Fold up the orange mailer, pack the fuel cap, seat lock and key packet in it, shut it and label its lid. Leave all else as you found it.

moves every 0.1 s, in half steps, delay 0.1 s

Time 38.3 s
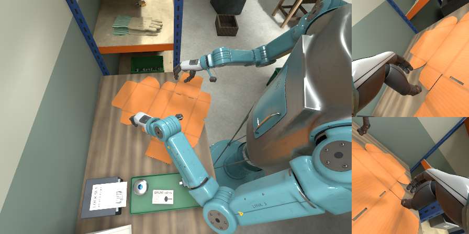C560 R510655394469595506407469521031t515523624i521569625m504569625e614636416 L468659328483598507580517443052t515487624i521421625m504420625e535630251

R580498430501474521500 L512506522492552497500
R580514430499474520500 L511506520492550497500
R580522433499474520500 L512506522493552496500
R578526434498474521500 L512506522492552497500
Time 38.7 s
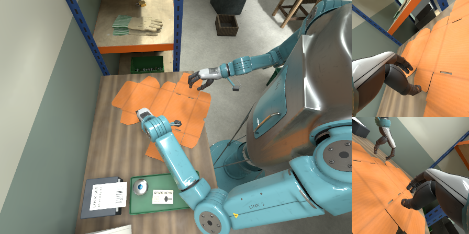C560 R526653380454589501411454502030t515524624i521569625m504569625e634635416 L471660332488599506554511417051t515486624i521421625m504420625e528623250

R578528434498474521500 L512506522492552497500
R574526435499476520500 L512506522492552497500
R546518459500484511500 L514504523490552496500
R517508483498492504500 L512504522492548497500
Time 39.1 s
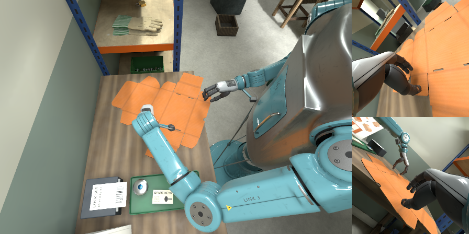C560 R544658364441580489421440485030t515524624i521569625m504569625e655630409 L474662337492600503515504401051t515486624i521421625m504420625e521618255

L508504514496532498500
hold
hold
hold
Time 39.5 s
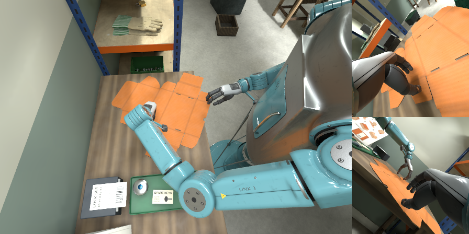C560 R546659362440579487423438483030t515524624i521569625m504569625e657629408 L476662340494600501491500400051t515486624i521421625m504420625e518615261

hold
hold
hold
L499500499
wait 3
R500524500 L501510499499500499500
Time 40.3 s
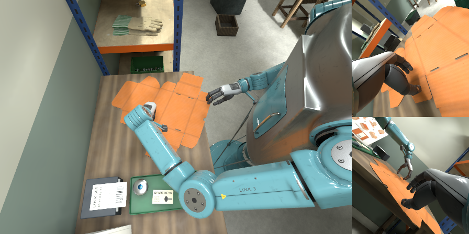C560 R546659362440579487423438483030t515524624i521569625m504569625e657629408 L475662340494600501492500400051t515486624i521421625m504420625e518615261

R499548501 L501520499
R493552501 L503522500
R486542500 L501520501
R477524499 L500520500
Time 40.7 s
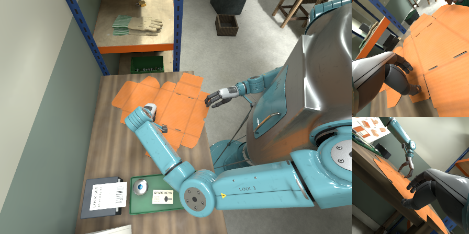C560 R546667362440579487423438483030t515524624i521569625m504569625e658631403 L476665339495600500492500400051t515486624i521421625m504420625e519616261

R470510498e467516509 L500518500
R466504496e460516516 L500518497
R465500498 L500518497
R475484499500502497500 L500518497i500498501
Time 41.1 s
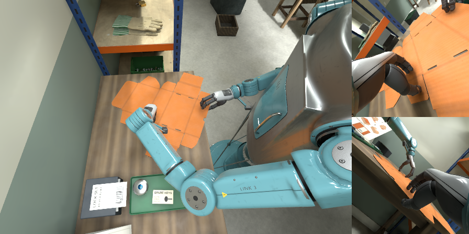C560 R540670362440579487423438483030t515524624i521569625m504569625e652634403 L476666340494600501492500400051t515487624i521422625m504420625e519616262

R489466500502504496500 Lt499498500
R493452501500506494500 Li500497501
R491442503500506492500t500501500
R486432505502508490500
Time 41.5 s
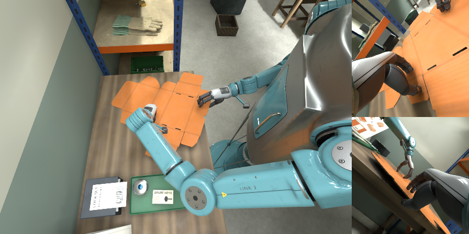C560 R537664361441580489421440485031t515523624i521569625m504569625e647635407 L476666340495600501492501400051t516487624i521423625m504420625e519616262

R477424508502510487500t500502500 Lt499497500i500496500
R469418511502510484500 Li500495501
R460418513502510484500
R451422516500512486500e394516496
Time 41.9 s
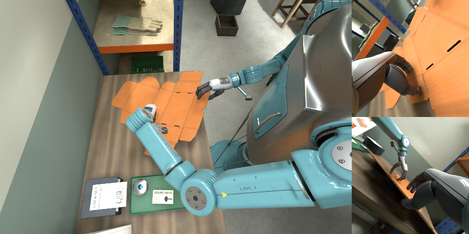C560 R534651363447584493416446489031t515523624i521569625m504569625e635636412 L476666340495600501492501400051t515487624i521422625m504420625e519616262

R444428520500512486500
R437434524502512484500t499503500 Lt499497500i500495500
R431440527502512484500
R430450525500510486500 Li501494500
